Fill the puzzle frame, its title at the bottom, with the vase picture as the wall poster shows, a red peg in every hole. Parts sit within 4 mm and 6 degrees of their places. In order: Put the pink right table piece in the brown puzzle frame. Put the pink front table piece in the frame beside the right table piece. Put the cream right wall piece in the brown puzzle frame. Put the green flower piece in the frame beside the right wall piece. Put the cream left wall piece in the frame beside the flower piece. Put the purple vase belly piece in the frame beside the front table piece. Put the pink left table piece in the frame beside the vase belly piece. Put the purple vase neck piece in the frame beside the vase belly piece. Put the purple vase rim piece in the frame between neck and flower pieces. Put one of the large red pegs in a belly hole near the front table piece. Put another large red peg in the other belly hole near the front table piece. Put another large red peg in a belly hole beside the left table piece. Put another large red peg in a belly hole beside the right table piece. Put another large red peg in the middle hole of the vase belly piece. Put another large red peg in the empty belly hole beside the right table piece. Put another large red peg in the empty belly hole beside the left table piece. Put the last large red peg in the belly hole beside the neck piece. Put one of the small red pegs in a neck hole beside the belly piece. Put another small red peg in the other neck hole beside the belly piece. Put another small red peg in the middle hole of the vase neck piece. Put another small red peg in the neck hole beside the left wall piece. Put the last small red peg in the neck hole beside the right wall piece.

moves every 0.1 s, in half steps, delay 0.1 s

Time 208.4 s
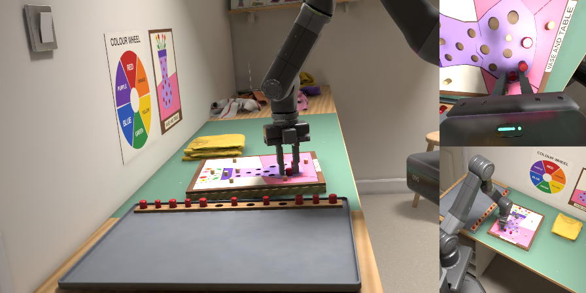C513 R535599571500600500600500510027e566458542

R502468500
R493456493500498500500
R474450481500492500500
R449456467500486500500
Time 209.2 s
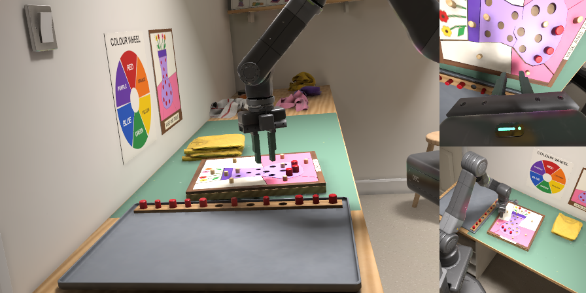C513 R518587561500600500596500526027e568455533

R412498446498476500500
R412498448500476500500
R412498448500476502500
R414504448500476502500
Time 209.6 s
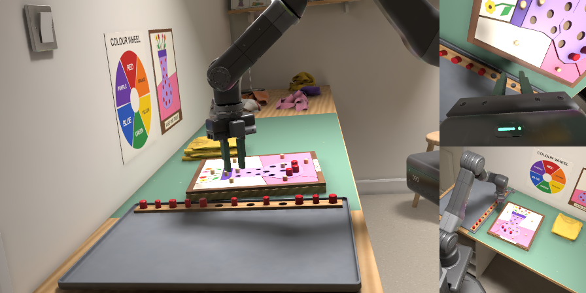C513 R498587550500600500590500543027e559461526

R416516449500476500500
R431528459498480500500
R454534473498488502500
R477534486500494502500
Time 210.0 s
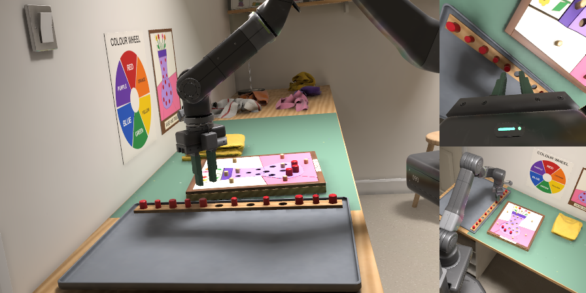C513 R482592540501600500582500557027e549471521

R493532493
R500522498
R502508500
hold
